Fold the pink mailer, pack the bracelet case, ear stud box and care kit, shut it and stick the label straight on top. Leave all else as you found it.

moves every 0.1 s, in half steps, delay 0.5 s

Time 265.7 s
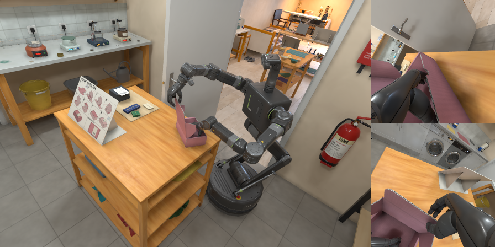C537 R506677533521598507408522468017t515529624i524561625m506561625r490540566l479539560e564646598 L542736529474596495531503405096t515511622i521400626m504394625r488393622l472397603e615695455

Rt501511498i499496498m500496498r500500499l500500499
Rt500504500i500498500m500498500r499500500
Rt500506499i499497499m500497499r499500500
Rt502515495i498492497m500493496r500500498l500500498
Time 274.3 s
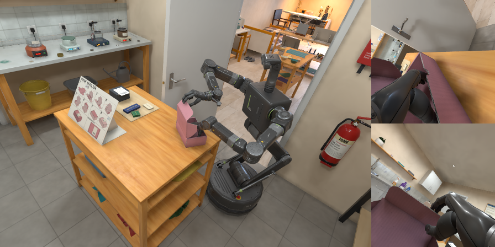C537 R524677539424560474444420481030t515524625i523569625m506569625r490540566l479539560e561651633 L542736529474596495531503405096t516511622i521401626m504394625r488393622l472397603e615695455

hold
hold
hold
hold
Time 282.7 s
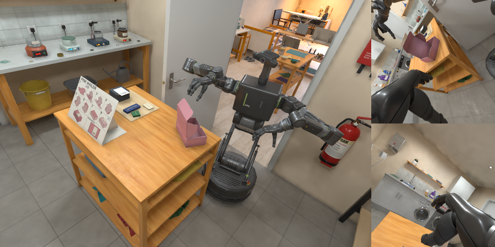C537 R525650514455578456438437453074t515502625i524591626m507591625r490540566l479539560e525647615 L639697482487597478590502456096t515512623i521395624m504394625r488393622l472397603e737678489

R417546561503530484500
R419548560501528485500
R419552560501528485500
R421552559499528485500
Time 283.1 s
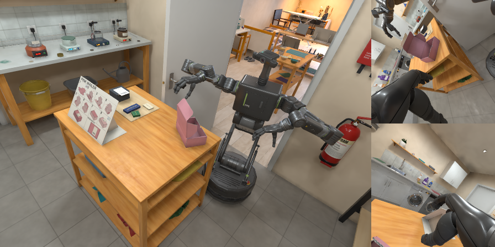C537 R508656527456584468423447465074t515502625i524591626m507591625r490540566l479539560e524653623 L639697482487597478590502456096t515512623i521395624m504394625r488393622l472397603e737678489

R421554559499530485500
R421556559497528484500
R421558559497528484500
R423558559497528484500
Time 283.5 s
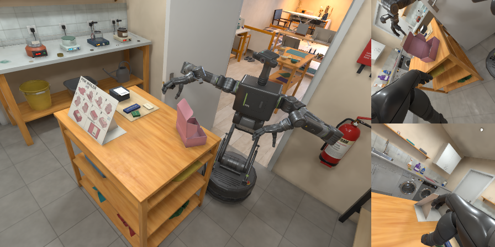C537 R492667539461589477413456480074t515502625i524591626m507591625r490540566l479539560e523661630 L639697482487597478590502456096t515512623i521395624m504394625r488393622l472397603e737678489

R423558559495528487500
R424558556495528487500
R425558558493528487500
R425558558493528487500
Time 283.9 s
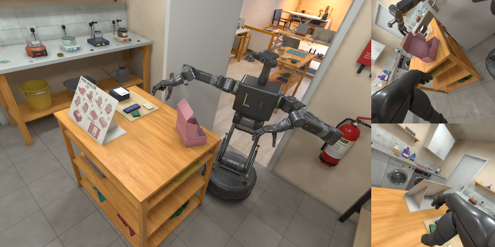C537 R476678550467593482406466498074t515502625i524591626m507591625r490540566l479539560e523666634 L639697483487597478590502456096t515512623i521395624m504394625r488393622l472397603e737678489

R423560559492528488500e501500502 Le502500499
R423558559492528488500
R423556559492528488500
R424556561492528488500
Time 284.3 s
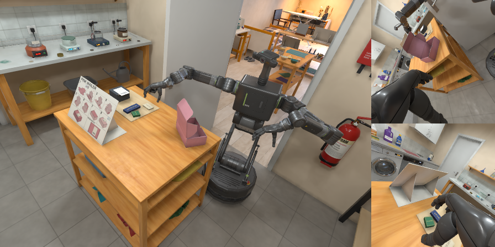C537 R461690561473595485404476516074t515502625i524591626m507591625r490540566l479539560e524670637 L639697483487597478590502456096t515512623i521395624m504394625r488393622l472397603e737678489

R423556559490528491500
R424554561488530491500
R427552557488530491500
R435542550489526493500
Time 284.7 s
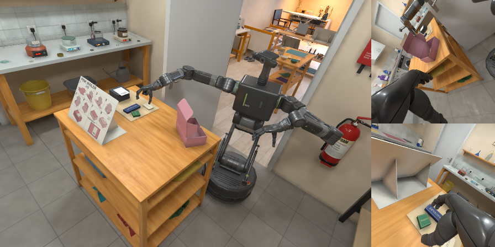C537 R445703572479597485408486535074t515502625i524591626m507591625r490540566l479539560e524670636 L639697483487597478590502456096t515512623i521395624m504394625r488393622l472397603e737678489

R448532539492520494500
R470516523495512498500
R490504508
hold
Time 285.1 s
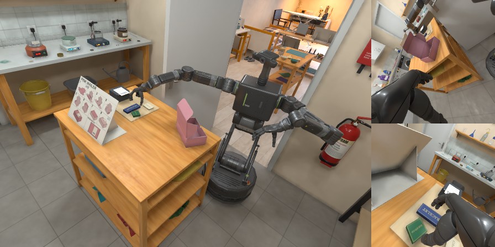C537 R430714584483597481416496553074t515502625i524591626m507591625r490540566l479539560e522669629 L639697483487597477590502456096t515512623i521395624m504394625r488393622l472397603e737678489

hold
hold
hold
hold
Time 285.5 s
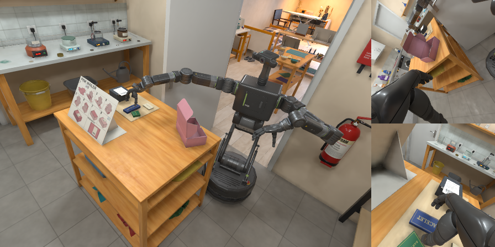C537 R423719589484597479421500561074t515502625i524591626m507591625r490540566l479539560e521670622 L639697482487597478590502456096t515512623i521395624m504394625r488393622l472397603e737678489

R504498499 L502500499
hold
hold
R502496499
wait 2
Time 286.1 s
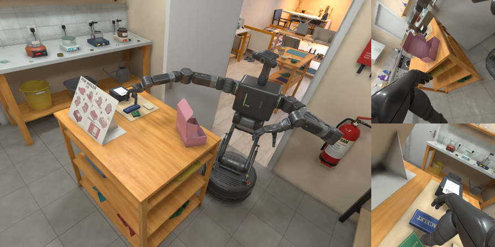C537 R423719589484597479421500561074t515502625i524591626m507591625r490540566l479539560e521670622 L639697482487597478590502456096t515512623i521395624m504394625r488393622l472397603e737678489

R504516511 L504498501
R505538521500502500500
R506554523
R505554513500502500500
R504548505e501506496
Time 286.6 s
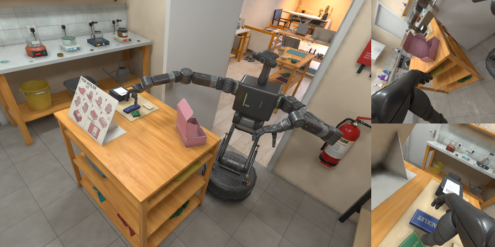C537 R423719589484597479421500561074t515502625i524591626m507591625r490540566l479539560e521670621 L639697482487597478590502456096t515512623i521395624m504394625r488393622l472397603e737678489

R503538501e499508490
R503518501e497504492
R503506501
hold
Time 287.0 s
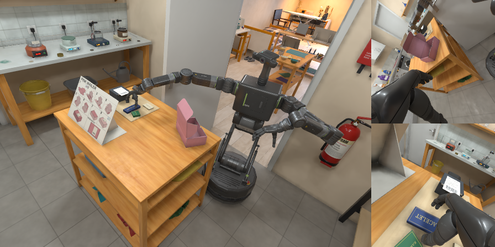C537 R423727592484597479422500562074t515502625i524591626m507591625r490540566l479539560e521673623 L639697482487597478590502456096t515512623i521395624m504394625r488393622l472397603e737678489

hold
Rt500504500i500496500m500495500
hold
Rt500504500i500496500
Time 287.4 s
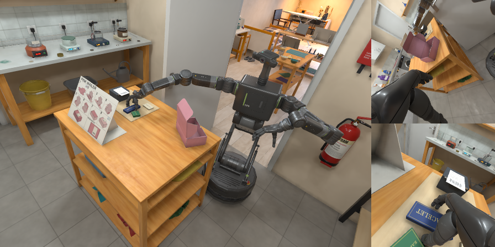C537 R423734592484597480422500562074t515502625i524591626m507591625r490540566l479539560e521674622 L639697482487597478590502456096t515512623i521395624m504394625r488393622l472397603e737678489

Rt500504500i500496500m499495500
Ri500496500m499495500
Rt500504500i500496500m500495500
Rt500504500i500495500m500495500
Rt500504500i500495500m500495500
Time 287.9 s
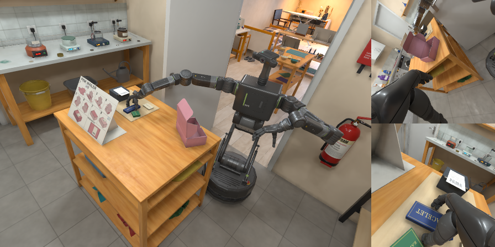C537 R423734592484597480422500562068t515505625i524588626m507588625r490540566l479539560e521674622 L639697482487597478590502456096t515512623i521395624m504394625r488393622l472397603e737678489

Rt500504500i500495500m500495500
Rt500504500i500495500m500495500
Rt500504500i500495500m500495500
Rt500504500i500501500m500495500
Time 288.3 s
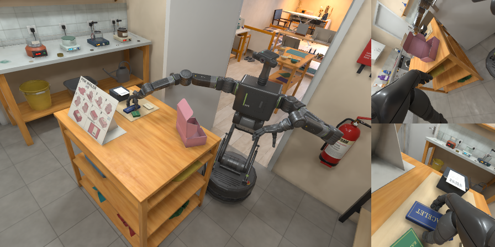C537 R423734592484597480422500562059t515509625i524583626m506584625r490540566l479539560e521674622 L639697482487597478590502456096t515512623i521395624m504394625r488393622l472397603e737678489

Rt500499500m500495500
Rm500495500
Rt500504499i500497499m499498499l500500499
Rt501514498i500492499m499494498r500500498l500500498
